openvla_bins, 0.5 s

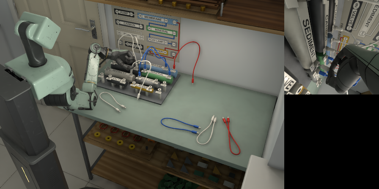R -52 -167 1929, 75 65 -14, 55 -49 67, 0, tips 24 45 129, 26 61 131, 8 54 76, -14 52 67. Base. Camera 1249, -4 -76 -65

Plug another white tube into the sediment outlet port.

122 127 129 130 135 108 0 128 135 122 129 122 122 128 128 128 128 128 128 128 128 128
